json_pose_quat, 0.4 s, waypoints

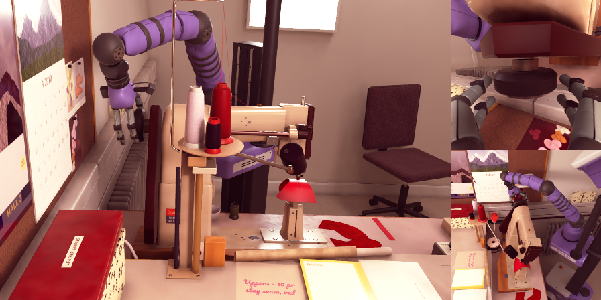R 510 121 1115, -41 -22 -88, 63 63 -45, 106, tips 18 -61 147, 18 61 147, -18 60 147, -18 -61 146. Camera 1263 1132 1515, -70 -62 -35, -67 74 5
{"arm": {"position": [0.510, 0.121, 1.115], "rotation": [0.150, -0.388, -0.890, 0.188], "gripper": 0.106, "thumb": [0.018, -0.061, 0.147], "index": [0.018, 0.061, 0.147], "middle": [-0.018, 0.060, 0.147], "ring": [-0.018, -0.061, 0.146]}}

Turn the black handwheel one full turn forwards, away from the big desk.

{"arm": {"position": [0.510, 0.121, 1.112], "rotation": [0.153, -0.387, -0.888, 0.196], "gripper": 0.105, "thumb": [0.018, -0.059, 0.147], "index": [0.018, 0.060, 0.147], "middle": [-0.018, 0.059, 0.147], "ring": [-0.018, -0.060, 0.146]}}
